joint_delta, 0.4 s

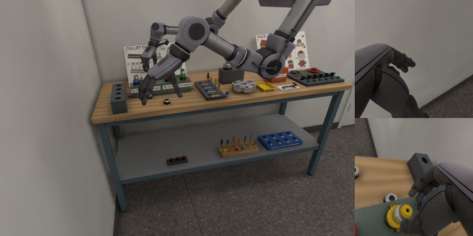R joints 29 26 66 53 -77 -58, 572 -414 983, -1 -1 -100, 70 72 -2, 42, tips 15 18 124, 23 75 125, 5 76 125, -11 40 64, -27 38 57. L joints 20 -3 102 -3 -85 -1, 569 255 1085, 0 0 -100, -100 0 0, 96, tips 15 12 123, 26 -105 124, 5 -106 125, -16 -106 122, -40 -102 103. Torso joints 635. Base. Camera 612 882 1357, -12 -86 -49, -98 17 -5

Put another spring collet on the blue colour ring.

R408533655547456531491t500504500i500497500m500496500r500500503l500500503 L499500501500500500500 B500500500
